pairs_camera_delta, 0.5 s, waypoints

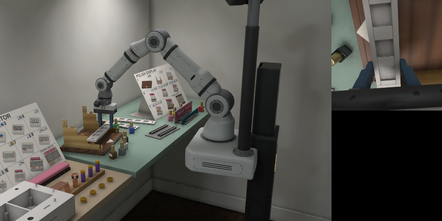R -309 79 2086, -1 95 31, -97 -8 22, 47. Camera 807, 1 -95 -31

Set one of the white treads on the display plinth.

position x=+0 y=+8 z=+2 rotation rx=+0.0 ry=+0.9 rz=+0.2 grip=-9
